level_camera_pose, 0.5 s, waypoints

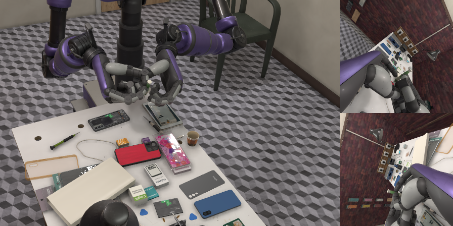R -7 876 1195, 98 -3 -19, -16 46 -87, 0, tips 27 66 195, 32 95 198, 11 79 109, -18 75 98, -39 74 89. L -19 918 1199, -67 17 -72, -73 -33 60, 10, tips 29 -56 196, 30 -109 198, 11 -76 130, -17 -70 116, -37 -68 105. Camera 1126, 5 64 77, 100 -8 0
R498719549598497481484546413000t500500500i500500500m500500500r500500500l500500500 L495730550433517428427467560010t500500500i500500500m500500500r500500500l500500500

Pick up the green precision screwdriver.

Rt501506498i501495497r499500500l501500500 L495730550433517428427467559002t500495500i501508500m500499501r500499500
